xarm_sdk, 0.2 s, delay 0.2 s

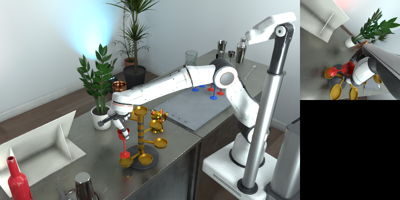R 451 466 223, -6 -26 -96, 99 -16 -2, 30, tips 21 31 176, 21 101 178, 9 63 90, -14 60 80, -31 60 72. Base. Camera -532 1072 1115, 67 -52 -53, -61 -79 0
arm.set_servo_cartesian([450.9, 465.7, 223.3, -178.8, 15.2, 80.9])
arm.set_gripper_position(187)
arm.move_thumb(21.4, 31.2, 176.2)
arm.move_index(21.4, 101.4, 177.7)
arm.move_middle(9.0, 63.4, 89.8)
arm.move_ring(-14.4, 60.4, 79.9)
arm.move_little(-31.1, 59.7, 72.3)
base.move(0.0, 0.0, 0.0)

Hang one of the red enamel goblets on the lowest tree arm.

arm.set_servo_cartesian([450.1, 465.8, 198.4, -178.8, 15.3, 80.9])
arm.set_gripper_position(93)
arm.move_thumb(21.7, 41.1, 174.5)
arm.move_index(22.6, 91.3, 176.0)
arm.move_middle(9.1, 63.5, 89.8)
arm.move_ring(-14.8, 60.8, 79.8)
arm.move_little(-30.4, 59.6, 72.1)
base.move(-0.1, -0.1, 0.0)
